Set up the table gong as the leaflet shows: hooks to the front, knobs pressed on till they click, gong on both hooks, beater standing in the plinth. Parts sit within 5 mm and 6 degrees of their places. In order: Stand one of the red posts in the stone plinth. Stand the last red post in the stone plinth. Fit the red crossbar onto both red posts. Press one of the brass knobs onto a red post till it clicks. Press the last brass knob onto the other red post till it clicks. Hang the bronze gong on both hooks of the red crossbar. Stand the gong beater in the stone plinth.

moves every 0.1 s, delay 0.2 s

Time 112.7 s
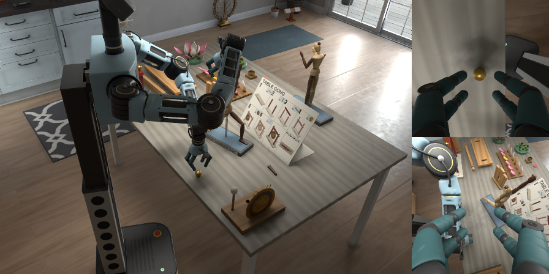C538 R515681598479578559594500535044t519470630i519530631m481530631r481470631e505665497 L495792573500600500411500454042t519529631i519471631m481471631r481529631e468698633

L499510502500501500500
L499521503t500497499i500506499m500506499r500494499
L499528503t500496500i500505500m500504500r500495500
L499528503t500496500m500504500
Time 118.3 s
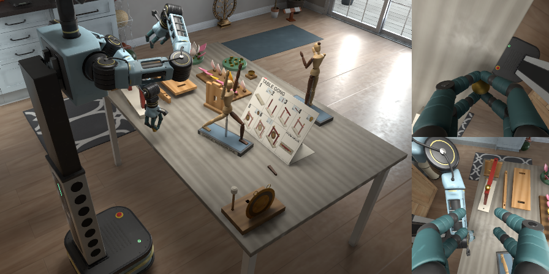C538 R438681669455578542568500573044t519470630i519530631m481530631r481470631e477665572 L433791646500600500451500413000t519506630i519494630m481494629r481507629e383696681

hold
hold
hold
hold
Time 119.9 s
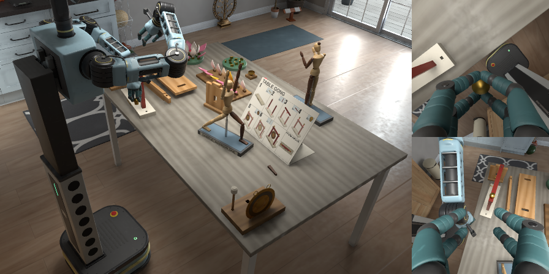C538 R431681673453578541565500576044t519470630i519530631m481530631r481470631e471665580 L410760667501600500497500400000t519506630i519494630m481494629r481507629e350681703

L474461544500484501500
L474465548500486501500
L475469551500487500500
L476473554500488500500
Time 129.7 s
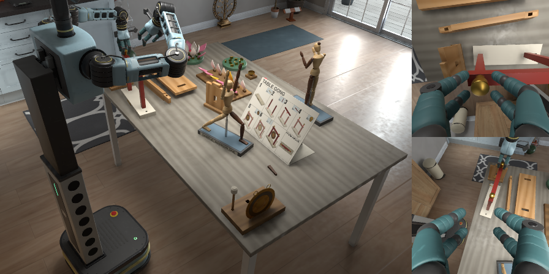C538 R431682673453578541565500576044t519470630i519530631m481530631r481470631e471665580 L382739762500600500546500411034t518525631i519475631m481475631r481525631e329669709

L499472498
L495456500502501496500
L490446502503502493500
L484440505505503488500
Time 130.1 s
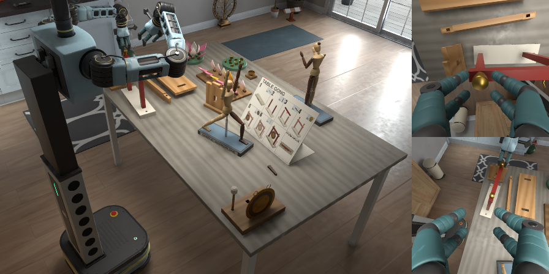C538 R431682674453578541565500576044t519470630i519530631m481530631r481470631e471665580 L382733762500600500546500411034t518525631i519475631m481475631r481525631e328667709

L479439507506503485500
L477439509506504483500
L476440509507504482500
L477440509507504482500
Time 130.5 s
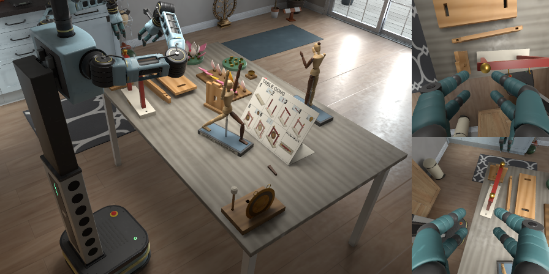C538 R431682673453578541565500576044t519470630i519530631m481530631r481470631e471665580 L377712765515599506543499410034t518525631i519475631m481475631r481525631e316662707

L477440509507504482500
L477439510507504482500
L477440509507504482500
L477440510507504482500
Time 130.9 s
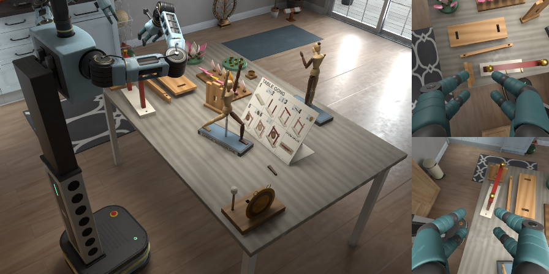C538 R431682673453578541565500576044t519470630i519530631m481530631r481470631e471665580 L369691769537592513538498407034t518525631i519475631m481475631r481525631e303659703

L477441509507504482500
L478443509507504483500
L480448508507504485500
L484458506505503488500
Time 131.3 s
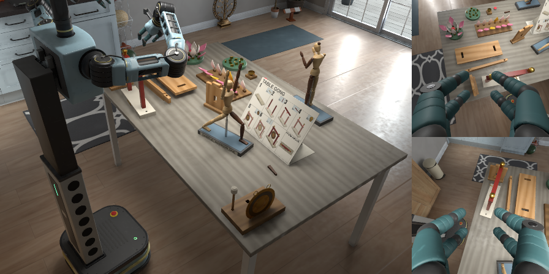C538 R431682673453578541565500576044t519470630i519530631m481530631r481470631e471665580 L361669774557580518533498405034t518525631i519475631m481475631r481525631e298657701

L488469504504502491500
L494482501502501494500
hold
L499497498
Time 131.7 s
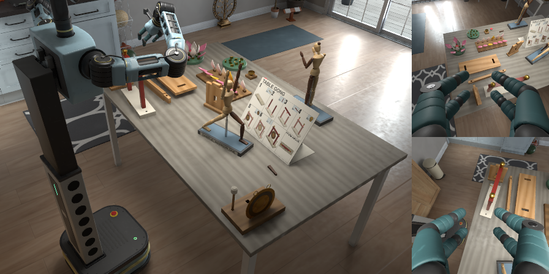C538 R431682673453578541565500576044t519470630i519530631m481530631r481470631e471665580 L355654776569570520529499404034t518525631i519475631m481475631r481525631e299655701

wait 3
R500501498 L500501498
R500505498e499505502 L500505498e502505501
R500510498e499510502 L500509498e502510501
R500514498e499515502 L500514498e502515501
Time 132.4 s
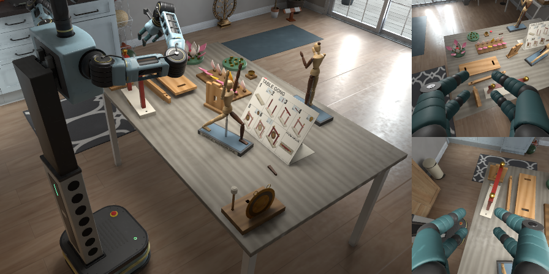C538 R431682673453578541565500576044t519470630i519530631m481530631r481470631e471665580 L355654777570568520529499404034t518525631i519475631m481475631r481525631e299654701

R500518498e499518501 L500518498e501517500
R500522498e500521501 L500522498e500520500
R500524498e500523501 L500523497e500522500
R499525498e499525501 L500524497e501524500
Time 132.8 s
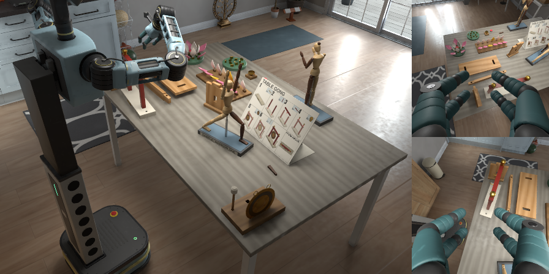C538 R431686673453578541565500576044t519470630i519530631m481530631r481470631e471670580 L355659777570568520529499404034t518525631i519475631m481475631r481525631e299659701

R500525498e499525502 L500524497e501525501
R500522498e499523502 L500522498e502523501
R500520498e499520501 L500520498e502520501
R499518498e499518502 L500517498e503518501
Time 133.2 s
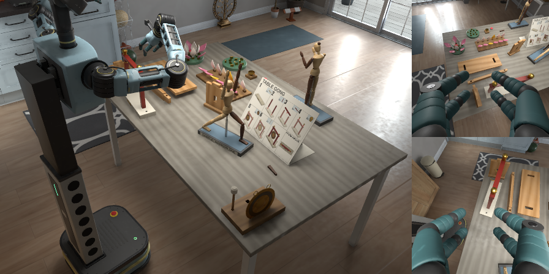C538 R431696673453578541565500576044t519470630i519530631m481530631r481470631e471679580 L355667777570568521529499404034t518525631i519475631m481475631r481525631e298667701

R499520498e500520501 L500519498e502520501
R500521498e499521502 L500520498e502520500
R500521498e499522502 L500521498e502522500
R500523498e499524502 L500523498e502523501
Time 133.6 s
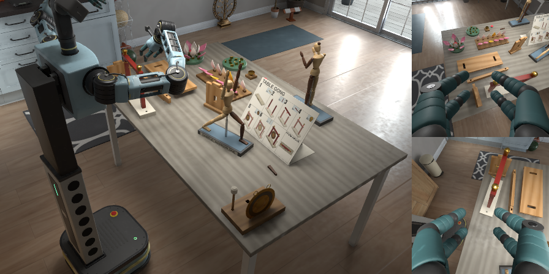C538 R431703673453578541565500576044t519470630i519530631m481530631r481470631e471686580 L355675777570568520529499404034t518525631i519475631m481475631r481525631e298675701

R500523498e499524502 L500523497e502524501
R500525498e499525501 L500524497e501525501
R500521498e499521502 L500520498e503522501
R500520498e499521502 L500520498e502521501
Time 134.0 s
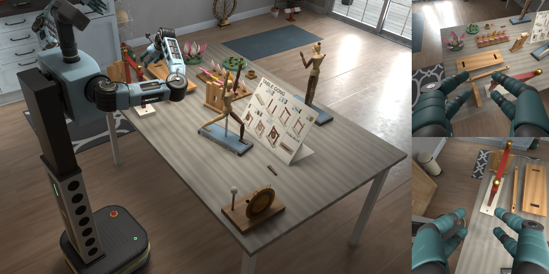C538 R431711673453578541565500576044t519470630i519530631m481530631r481470631e471694580 L355683777570568520529499404034t518525631i519475631m481475631r481525631e298683701

R500519498e499520502 L500518498501500500500e502520501
R500521498e499521502 L500520498e501521501
R500520498e499520501 L500519498e502520500
R500521498e499521502 L500521498e502521501
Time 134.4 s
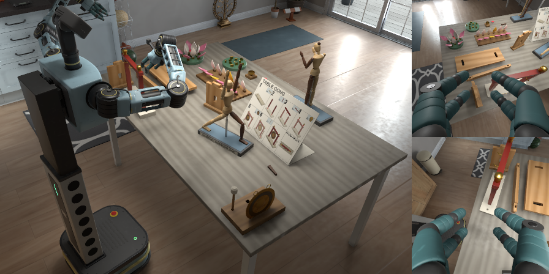C538 R431719673453578541565500576044t519470630i519530631m481530631r481470631e471702580 L355691777570568521529499404034t518525631i519475631m481475631r481525631e298691701

R500521498e499522502 L500521498e502522501
R500521498e499522502 L500521498e502521501
R499521499e499521502 L500521498e502521501
R499521499e499522502 L499521498e502522501
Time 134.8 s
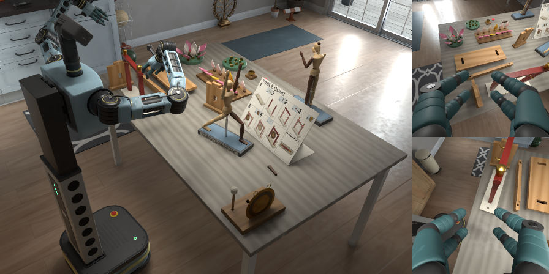C538 R431727673453578541565500576044t519470630i519530631m481530631r481470631e472710580 L355699777570568521529500404034t518525631i519475631m481475631r481525631e298699701

R500523498e499524501 L500523497e502524501
R500525498e500525501 L500524498e502525501
R500526498e500526501 L500524498e502525501
R500526498e499527502 L500525498e502526501
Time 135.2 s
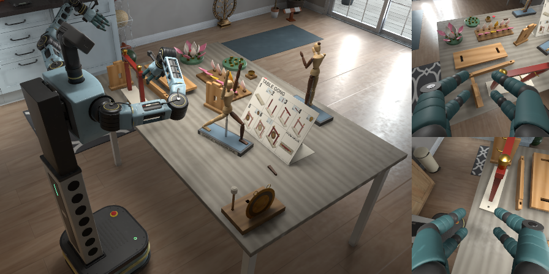C538 R431735673453578541565500576044t519470630i519530631m481530631r481470631e471718580 L355707777570568521529500404034t518525631i519475631m481475631r481525631e298707701

R500525498e499527502 L500525498e502526501
R500525498e499526502 L500525498e502526501
R500525499e499526502 L500524498e502526501
R500524499e499525502 L500524498e502525501
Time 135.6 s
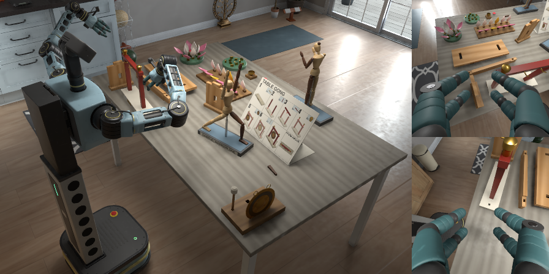C538 R431744673453578541565500576044t519470630i519530631m481530631r481470631e472727580 L355716777570568521529500404034t518525631i519475631m481475631r481525631e298716701

R500525499e499525501 L500525498e502525501
R500526498e500526501 L500525498e502526501
R500525498e500526501 L500524498e503526501
R500522498e499525502 L500521498e504525502
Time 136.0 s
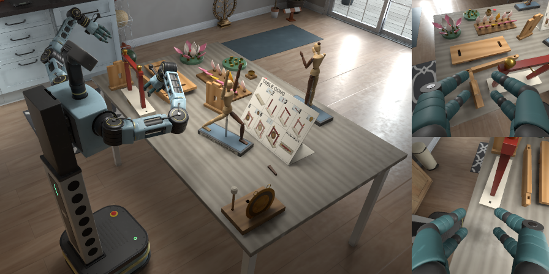C538 R431753673453578541565500576044t519470630i519530631m481530631r481470631e471737580 L355725777570568521529500404034t518525631i519475631m481475631r481525631e298725701

R500517498e499521503 L500517498e505521502
R499513499e499516502 L500513498e504516503
R499508499e499510502 L499508498
hold
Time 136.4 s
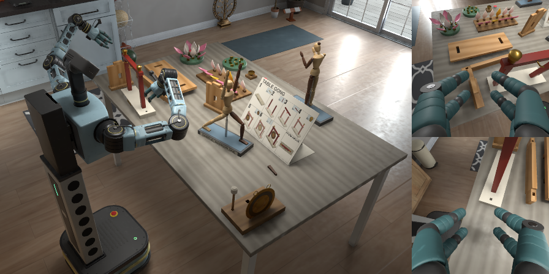C538 R431762673453578541565500576044t519470630i519530631m481530631r481470631e471745580 L355734776570568521529500404034t518525631i519475631m481475631r481525631e299734701

hold
hold
hold
R505502486501502500500i500499500m500499500r500501500
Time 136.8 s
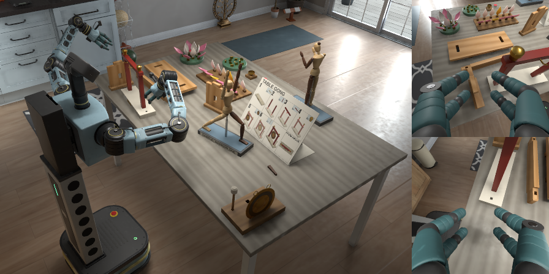C538 R431764673453578541565500576044t519470630i519530631m481530631r481470631e471748580 L355736776570568521529500404034t518525631i519475631m481475631r481525631e299737701

R509504473501504500500t500507499i500489498m500489498r500511498
R515507457502507500500t500502500i500498500m500498500r500502500
R518509446502509500500t500509499i500486497m500486497r500514497
R520510440502510500500t500498501i500504501m500504501r500497501
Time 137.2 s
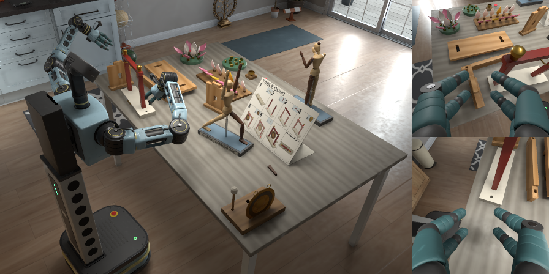C538 R433764670454578543567499574040t519471630i519527631m481528631r481472630e473749576 L355736777570568521529500404034t518525631i519475631m481475631r481525631e299737701

R521510437502510500500
R521510437502510500500
R521511437502509500500r500496501
R521511437501509500500m500501500
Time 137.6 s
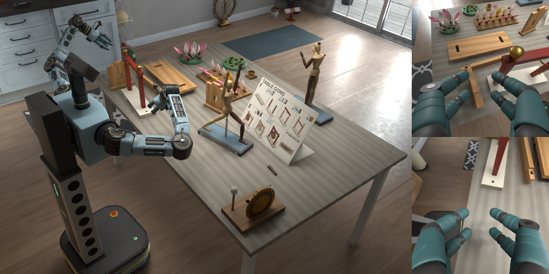C538 R440768650460576551575496566035t519473631i519524631m481525630r481476630e477752552 L355736776570568521529500404034t518525631i519475631m481475631r481525631e299737701

R521511437501510500500
R521511437501510500500
R521511436502510500500
R522510437502510500500e439460431 L500499499
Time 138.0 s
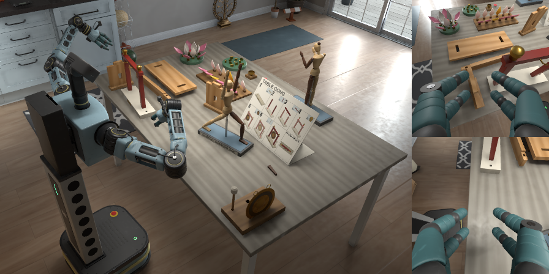C538 R448771629467575558583494556040t519472631i519528631m481528631r481472631e471750523 L355736776570568521529500404034t518525631i519475631m481475631r481525631e299737701

R522510437502510500500e433462444
R522510437502510500500e431469456
R522510437502510500500
R522510437502510500500
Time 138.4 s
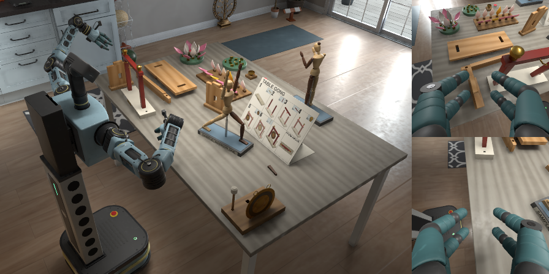C538 R455775607475573564589492544040t519472631i519528631m481528631r481472631e450737498 L355736776570568521529500404034t518525631i519475631m481475631r481525631e299737701

R522510437502511500500
R522510437502511500500e445501486
R521510437502510500500e453518489
R521510436502510500500e458530491
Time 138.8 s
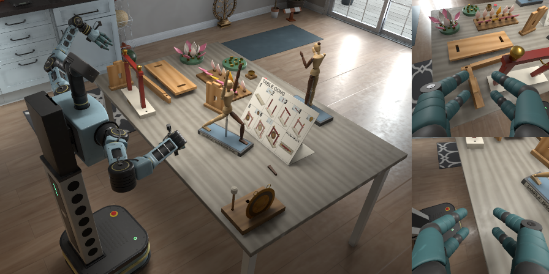C538 R464779585483571569594491532040t519472631i519528631m481528631r481472631e426730487 L355736776570568521529500404034t518525631i519475631m481475631r481525631e299737701

R521511437502510500500e465538494
R521512437502510500500e472537497
R522511437502510500500e478539500
R522511437502511500500e484544503
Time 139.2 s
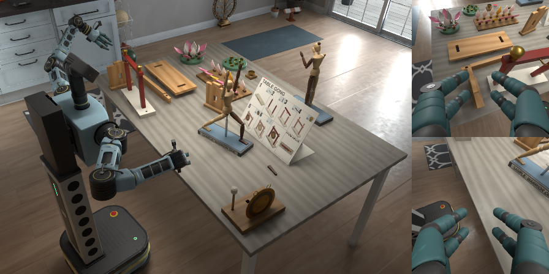C538 R471782563493568573598490519040t519472631i519528631m481528631r481472631e410739484 L355736776570568521529500404034t518525631i519475631m481475631r481525631e299737701

R522511437502511500500e490549506
R522512438502511501500e499554510
R522512438502511501500e508554513
R524511439502512500500e516550515
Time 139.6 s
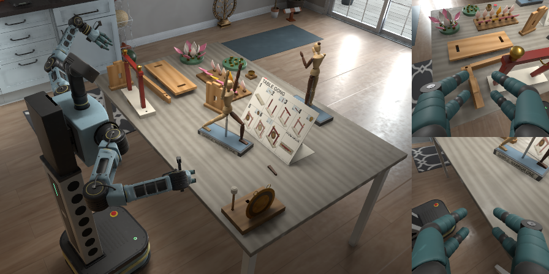C538 R479786541503566575599489506040t519472631i519528631m481528631r481472631e403754484 L355736776570568521529500404034t518525631i519475631m481475631r481525631e299737701

R527510441503513500500e523543516
R531508444503515500500e529532515
R536507448504518500500e531521512
R540505454504520500500
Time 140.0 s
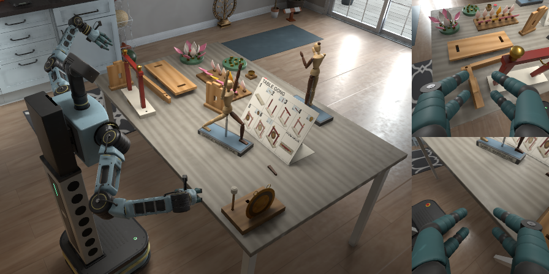C538 R488789519514563577599489491040t519472631i519528631m481528631r481472631e408772489 L355736776570568521529500404034t518525631i519475631m481475631r481525631e299737701

R542502462505522500500
R543499472505522500500
R543497480505523499500
R543495488505523499500
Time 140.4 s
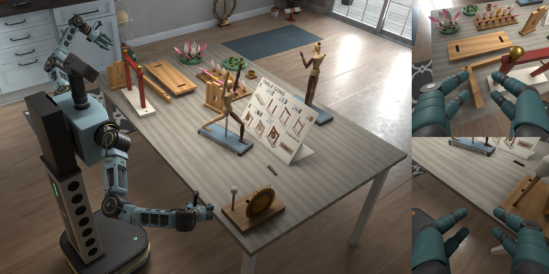C538 R502791502530558576595491469040t519472631i519528631m481528631r481472631e418776492 L355736776570568521529500404034t518525631i519475631m481475631r481525631e299737701

R543493494505523499500e512504505
R544492499506523499500
R543492502506523499500
R541491503505522499500
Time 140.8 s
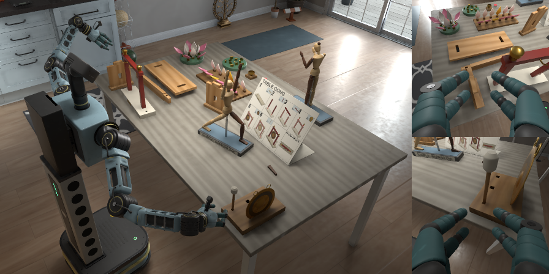C538 R518789497550553568583494444040t519472631i519528631m481528631r481472631e423775493 L355736776570568521529500404034t518525631i519475631m481475631r481525631e299737701

R538491503505520499500
R531493502504517499500
R523495502503513499500
R513497501
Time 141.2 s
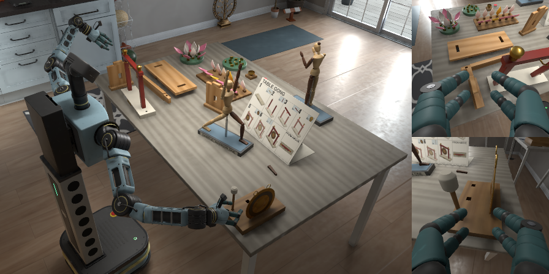C538 R533787498567549556566498425040t519472631i519528631m481528631r481472631e427776494 L355736776570568521529500404034t518525631i519475631m481475631r481525631e299737701

hold
hold
hold
hold
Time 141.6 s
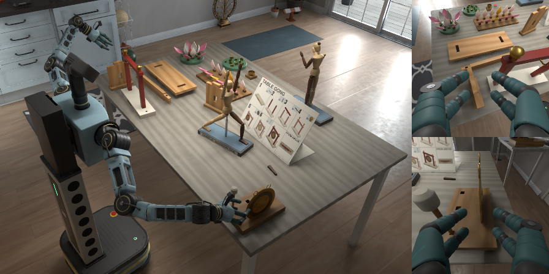C538 R539785498573547550557500418040t519472631i519528631m481528631r481472631e429776494 L355736776570568521529500404034t518525631i519475631m481475631r481525631e299737701

hold
R500500499
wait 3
R503508502501501500500t500504499i500494499m500494499r500506499e503506504
R507516506t500514496i500479494m500479494r500521493
R512520510t500504500i500495500m500496500r500505500
R516519512t500502501i500500501m500500501r500500501
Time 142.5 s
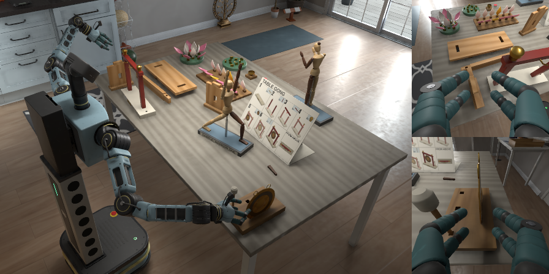C538 R540786498573547550556500417038t519473631i519527631m481527631r481473631e429776495 L355736776570568521529500404034t518525631i519475631m481475631r481525631e299737701

R518517513t500509498i500486496m500487496r500513496
R519515513t500500501i500502501m500502501r500497501
R518512512
R515509510
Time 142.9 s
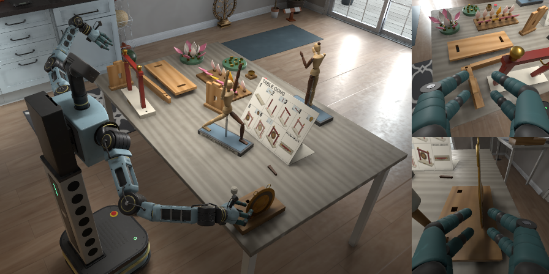C538 R545793502573546550556500417019t519481630i519517630m481517629r481483630e433777497 L355736776570568521529500404034t518525631i519475631m481475631r481525631e299737701

R509505506
Rm500502501
hold
Rt500505500i500496500m500496500r500504500
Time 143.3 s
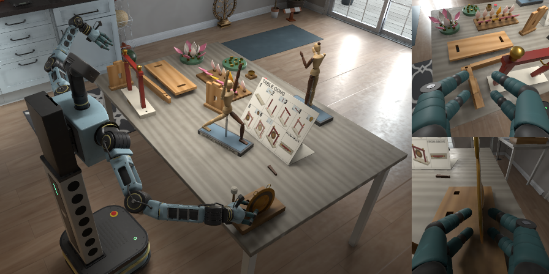C538 R551797506573547550556500417024t519479631i519520631m481520630r481479631e437777499 L355736776570568521529500404034t518525631i519475631m481475631r481525631e299737701

Rm500495500
Rt500505500i500496500m500495500r500504500
Rt500505500i500496500m500495500r500504500
Rt500505500i500496500m500495500r500504500
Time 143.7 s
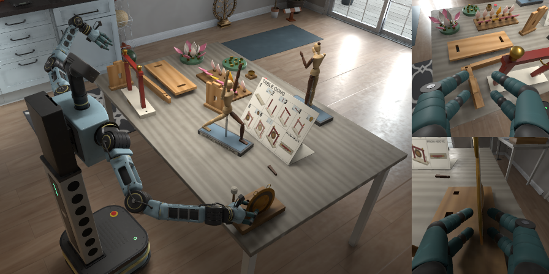C538 R551797506573547549556500417019t519482631i519518631m481518631r481481631e437777499 L355736776570568521529500404034t518525631i519475631m481475631r481525631e299737701

Rt500505500i500496500m500495500r500504500
Rt500505500i500496500m500495500r500504500
Rt500505500i500496500m500495500r500504500
Rt500505500i500496500m500499500r500504500
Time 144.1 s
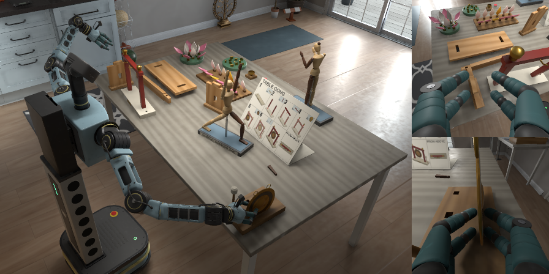C538 R551797506573547549556500417009t519488631i519514631m481513631r481486631e437777499 L355736776570568521529500404034t518525631i519475631m481475631r481525631e299737701

Rt500505500i500496500m500501500r500504500
Rt500501500i500496501r500504501
Rt500499500i500499500r500504501
Ri500500499r500505500
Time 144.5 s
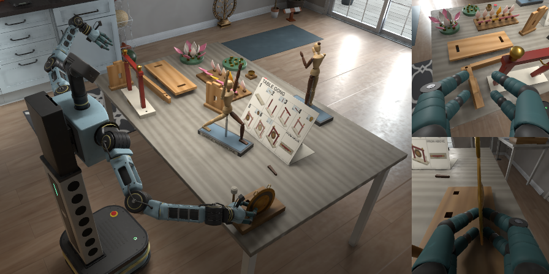C538 R551797506573547549556500417000t519494631i519511631m481512632r481490631e437776499 L355736776570568521529500404034t518525631i519475631m481475631r481525631e299737701

Rt500516492i500477488m500478489r500520489
Rt500529481i500459469m500460471r500536470
Rt500536470i500452451m500453452r500543452
Rm500454453r500542453
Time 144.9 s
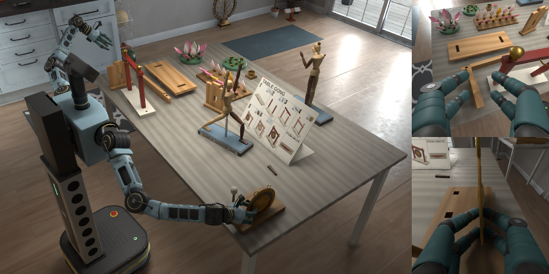C538 R552797507573547549556500417000t519495631i519509631m481510631r481496631e437777499 L355736776570568521529500404034t518525631i519475631m481475631r481525631e299737701

Rt500534472m500454454r500541454
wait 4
R499499501
hold
hold
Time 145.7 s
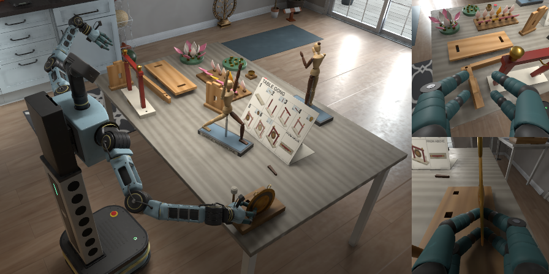C538 R552797506573547549556500417000t518496630i519508631m481508630r481497630e437777499 L355736776570568521529500404034t518525631i519475631m481475631r481525631e299737701

R499489500
R499477500e501495498
R499464500e502491496
R498456499e503488495
R499447496e507483495
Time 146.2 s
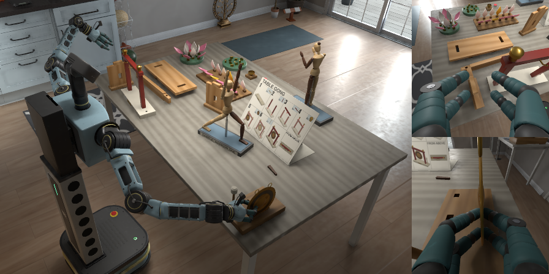C538 R552793507573547549556500417000t518496630i519508631m481508630r481497629e437776498 L356736776570569521529500404034t518525631i519475631m481475631r481525631e299737701

R501440492i500453451r500541456e511478496
R500436492e513477497
R496437496501498499500
R485446511501495499500
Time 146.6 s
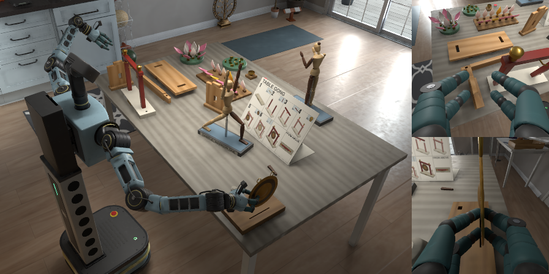C538 R552775505573547549556500417000t518496630i519508631m481508630r481497629e440770496 L355736776570568521529500404034t518525631i519475631m481475631r481525631e299737701

R474457526501491499500
R466470539500489499500e489508497
R462479545500488499500e487513498
R460484548501487499500e487515499
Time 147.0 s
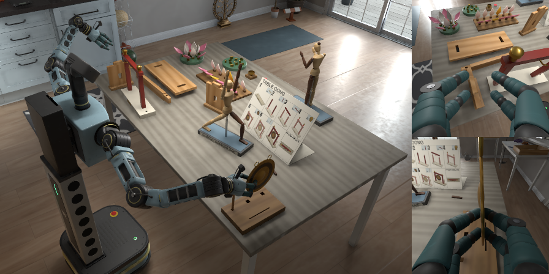C538 R547757510569547554561501421000t518496630i519508631m481508630r481497629e441764495 L356736776570568521529500404034t518525631i519475631m481475631r481525631e299737701

R459486549501487500500e488512499
R459487549501487500500e490511500
R460487549501487500500e491510500
R460487548501486499500i500453450e494508501
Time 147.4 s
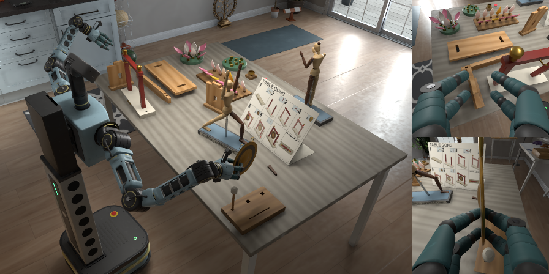C538 R533752527561548563572500431000t518496630i519508631m481508630r481497629e437768494 L356736776570568521529500404034t518525631i519475631m481475631r481525631e299737701

R460487548502486499500e495506501
R461487546502487500500e497504501
R464488542502488500500e499503501
R471490534501490500500e501502501
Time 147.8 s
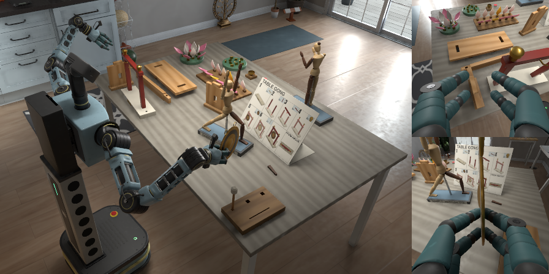C538 R519748545550547572582500443000t518496630i519508631m481508630r481497629e434771494 L355736776570568521529500404034t518525631i519475631m481475631r481525631e299737701

R479493525501493500500
R487495514
hold
R497498500501499499500
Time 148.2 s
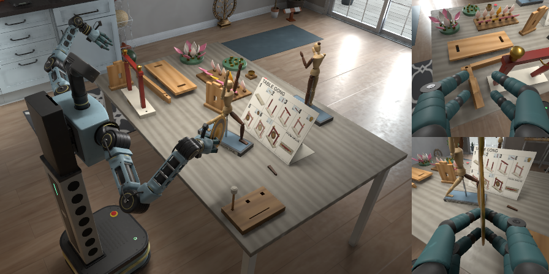C538 R509745557542548577587500451000t518496630i519508631m481508630r481497629e434771494 L355736776570568521529500404034t518525631i519475631m481475631r481525631e299737701

R499499499501499499500
hold
hold
hold
